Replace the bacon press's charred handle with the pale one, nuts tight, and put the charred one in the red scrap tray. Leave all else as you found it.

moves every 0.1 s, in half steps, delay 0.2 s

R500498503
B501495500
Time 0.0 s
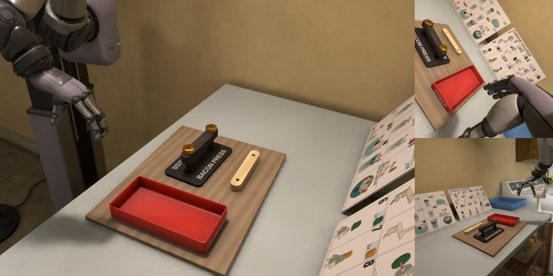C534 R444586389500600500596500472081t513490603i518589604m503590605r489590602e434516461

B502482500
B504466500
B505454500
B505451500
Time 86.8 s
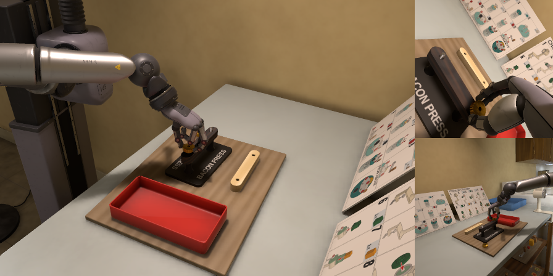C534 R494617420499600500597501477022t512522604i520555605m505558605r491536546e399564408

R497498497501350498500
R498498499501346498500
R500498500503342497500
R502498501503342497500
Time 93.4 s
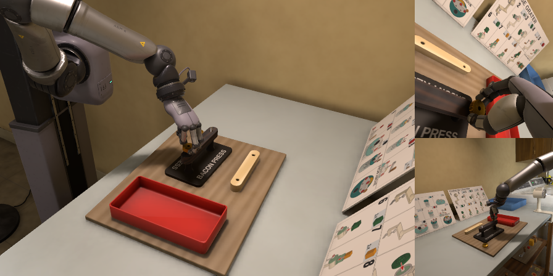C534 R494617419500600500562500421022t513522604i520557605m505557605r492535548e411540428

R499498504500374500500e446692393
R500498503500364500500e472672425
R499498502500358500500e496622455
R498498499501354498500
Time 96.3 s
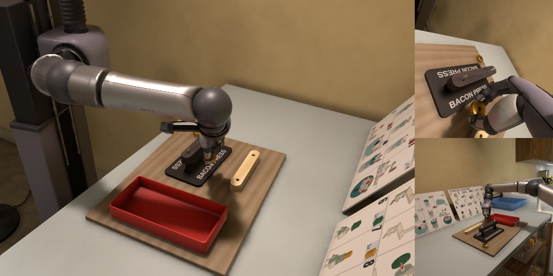C534 R506620409500600500520500598022t513522604i520555605m505557605r492536547e436575412

R501546498498528499500
R500530500
R499518502
R499510502
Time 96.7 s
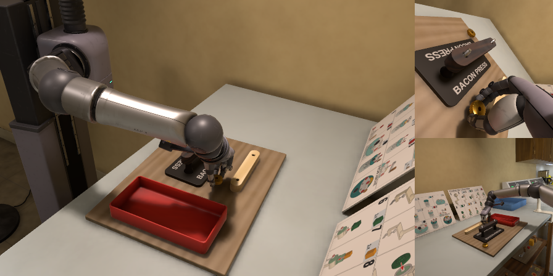C534 R509631407500600500547500588022t513522604i520555605m505557605r492536547e432578409

hold
hold
R500498503
hold
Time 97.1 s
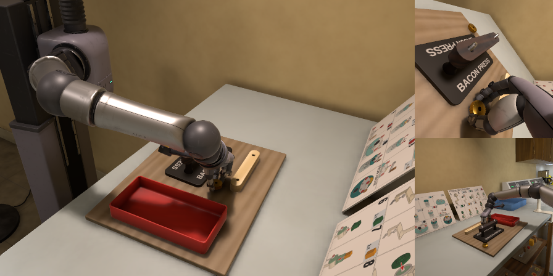C534 R509634406500600500548500588022t513522604i520555605m505557605r492536547e432579408

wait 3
R500496503
hold
hold
R499498502500502500500t501506499i499498500m500497499
R499498502500504500500t501500500i500499500m500499500
R499498502500506500500t500498500i500501500m500501500
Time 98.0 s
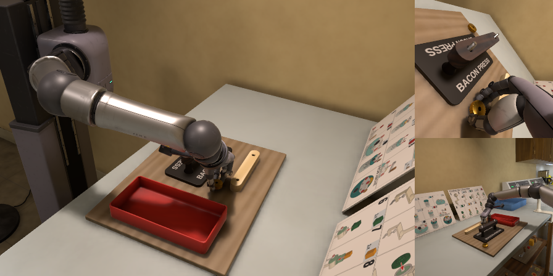C534 R509634407500600500548500588022t513522604i520555605m505557605r492536547e432579408

R499494502500506500500t500497500i500503500m500503500
R499474504t500497500i500504500m500504500
R498450506500510500500t500494500i500508500m500507500r500499502
R495426512500544500500r500499504
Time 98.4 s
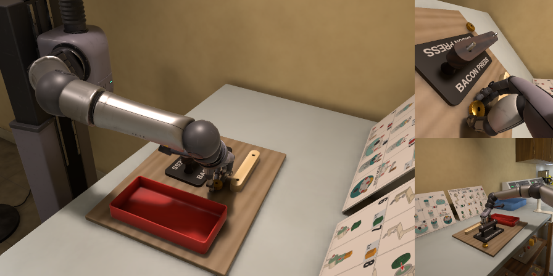C534 R509634406500600500551500586027t513519605i520558605m505559605r492536547e431579408

R491410521500586500500r500498505e409452484
R482408547500612500500r500499505
R472412575500622497500r500499504
R469428597501620496500i499500500r500500503
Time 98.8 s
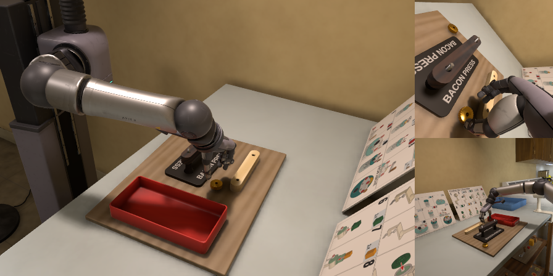C534 R509623408499600499571502571039t513514605i521565605m505565605r492534552e426574407

R467448605501620496500e431372565
R465470601503618497500e463342610
R468488583503624497500e500328656
R471502559503626497500e531344682
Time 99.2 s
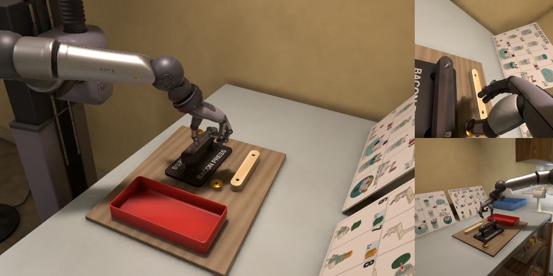C534 R505613421499600498599501515040t513513605i520565605m505566605r492534555e410561410

R481506536501602496500e537392653
R490506518501566496500e528442598
Re514478546
hold
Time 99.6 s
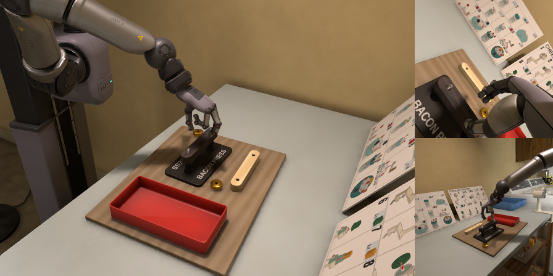C534 R501613431499600499590500457040t513513605i520565605m505566605r492534555e412537434

hold
hold
hold
hold
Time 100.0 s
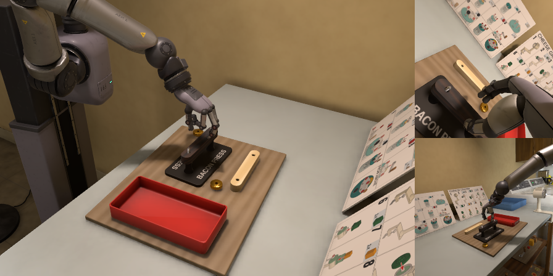C534 R500613431501600500586499449040t513513605i520565605m505566605r492534555e413534439

hold
R500516503
R499532502502498501500
R499544502
R499544502
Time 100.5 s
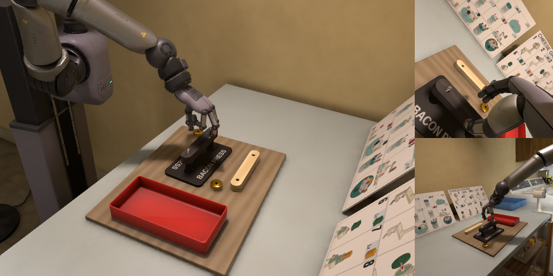C534 R500614431500600500586499449040t513513605i520565605m505566605r492534555e414534439

R500536503
R500526503
R500516503
hold
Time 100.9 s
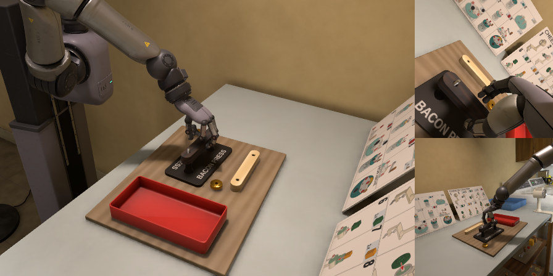C534 R500621431500600500587500450040t513513605i520565605m505566605r492534555e418534441

hold
hold
hold
Rt500509500i500491500m500491500
Rt500503500i500499500m500499500
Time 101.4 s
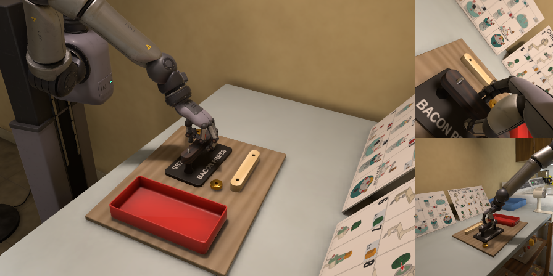C534 R500622431500600500587500450040t513513605i520565605m505566605r492534555e419534442

Rt500508499i500496499m500496499r500500499
Rt500504500i500494500m500494500r500500501
Ri500495500m500495500r500500501
Rt499503500i500496500m500495500
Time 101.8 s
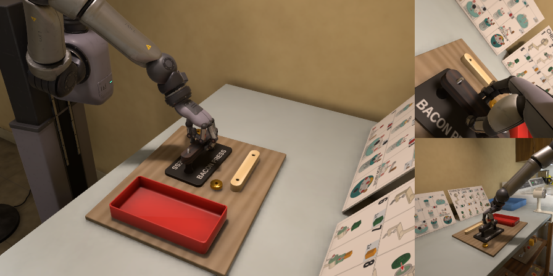C534 R500622431500600500587500450029t513520604i520560605m505561605r492534555e419534442

Rt500503499i500498499m500499499
Rt500510497i500495498m500496498r500500498
Rt501516495i499493498m500493497
Rt501516495i499492498r500500497
R500490503m499492497
R500476503i499491498r500500498
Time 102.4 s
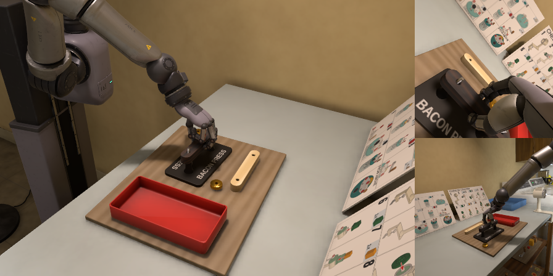C534 R500622431500600500586500450021t513523604i520557605m506557605r492534554e420534442

R500454503r500500498
R500436503r500500498e455508463
R496428492499486502500e437544404
R489438473499464502500r500500498e420594348
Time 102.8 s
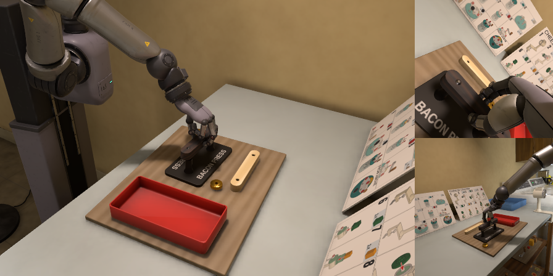C534 R500619431500600500587500450021t513523604i520556605m505557605r492534552e418534441

R482450446500440500500e412640324
R472466412500422500500e412680331
R462478383500408500500m500493498r500501498e424706357
R456494362500402500500e447704391
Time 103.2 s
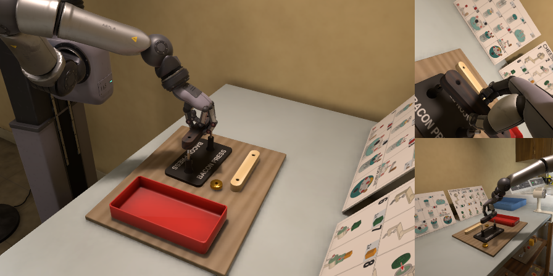C534 R499609427499600500594501467021t513523604i520556605m505557605r492534550e407544424

R449508349500396500500e472668430
R446524343501396498500e501612462
R447536347501394498500t502515496r500501499e530554483
R454546368500394497500e555508496
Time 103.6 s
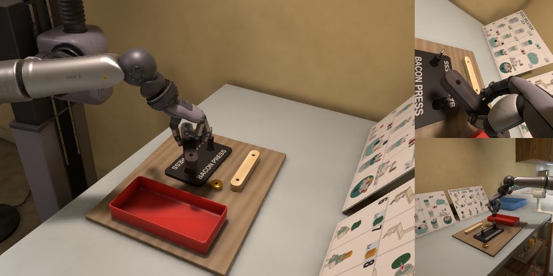C534 R493608406499600500599501517021t513523604i520556605m505557605r492535548e398573404

R464554393500394497500
R478552430498396496500
R489546460499400494500
R496530483499426494500
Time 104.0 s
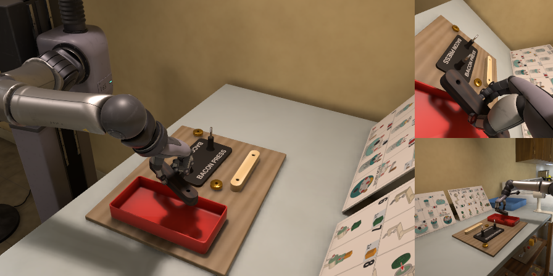C534 R485616386498600501575501566021t513523604i520556605m505556605r492536547e404579402

R499516494500456497500
hold
R499500502
hold
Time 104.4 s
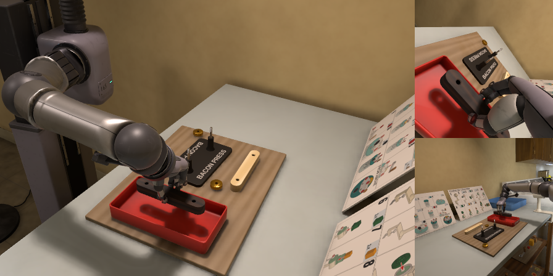C534 R485621382500600500545500589021t513523604i520556605m505556605r492536547e418578404

hold
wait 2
R497524503
R496546505500502500500
R496560505
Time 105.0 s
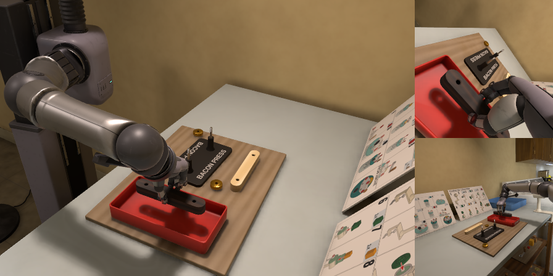C534 R485621382500600500544500590021t513523604i520556605m505556605r492536547e419578404

R497556503
R499542504
R499530504
hold
